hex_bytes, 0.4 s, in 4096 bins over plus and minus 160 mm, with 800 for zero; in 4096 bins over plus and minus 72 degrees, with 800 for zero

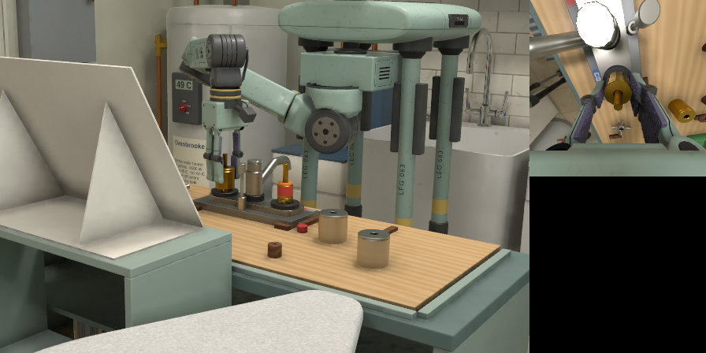R -76 324 1487, 0 100 0, -76 0 -65, 39. Camera 412, 0 22 98, 100 -2 0

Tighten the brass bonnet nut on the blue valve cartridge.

8007F98057FC800D42C18
